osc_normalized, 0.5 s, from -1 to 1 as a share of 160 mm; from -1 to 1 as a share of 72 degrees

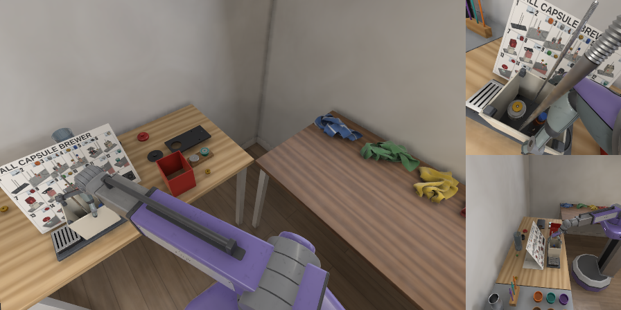R 669 349 142, -11 26 -96, 99 9 -9, 93, tips 14 -22 117, 22 109 115, 5 107 121, -12 115 114, -28 114 89. Base. Camera 22 130 894, 55 -36 -75, -55 -84 0

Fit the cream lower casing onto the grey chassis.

[-0.002, 0.007, -0.053, 0.012, 0.000, 0.000, -0.99, 0.000, 0.000, 0.000, 0.000, 0.000, 0.000, 0.000, 0.000, 0.000, 0.000, 0.000, 0.000, 0.004, -0.006, 0.008, 0.000, 0.000, 0.000]
